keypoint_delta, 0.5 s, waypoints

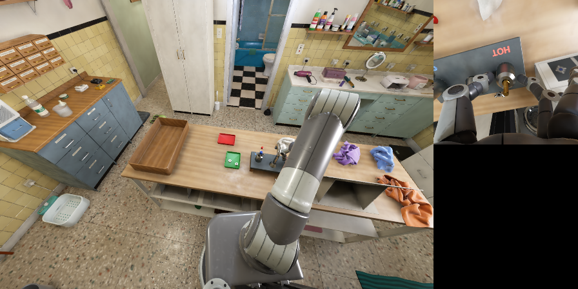R 488 810 529, 0 100 0, 88 0 -47, 48, tips 0 -37 176, 30 124 157, 0 35 178, -30 123 159. Base. Camera 925, 0 77 63, 100 0 0

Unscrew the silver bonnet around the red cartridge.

R501500499509499495491500506t500505500i500500500m500495500r500503497 B500500501
